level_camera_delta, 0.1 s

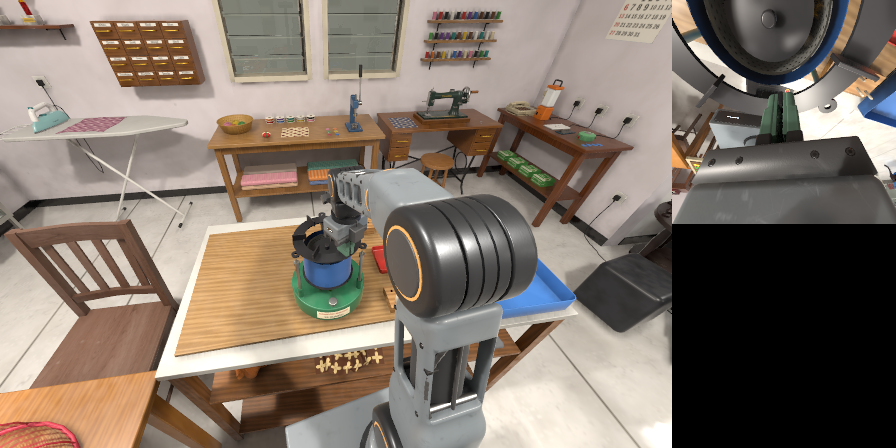R 24 472 467, 0 100 -1, 77 1 64, 4. Base. Camera 744, 0 64 76, 100 0 0

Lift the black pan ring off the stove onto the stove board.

R500498500501500501496 B500500500
